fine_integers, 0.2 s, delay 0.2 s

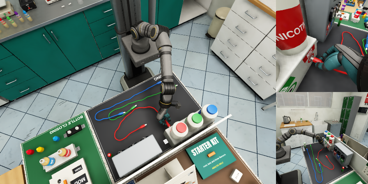R 686 -134 53, 53 27 -80, 8 -96 -28, 3, tips 15 28 104, 13 50 105, 6 38 52. Base. Camera 840 -330 899, -43 14 -89, 43 90 -6
68628,-13432,5250,-27354,84,-8043,345,1498,2782,10409,1326,4982,10479,564,3792,5234,0,0,0

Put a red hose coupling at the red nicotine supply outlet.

69559,-13170,5306,-27350,78,-8050,0,1793,5250,9318,1827,2606,9297,562,3797,5229,8,-8,0
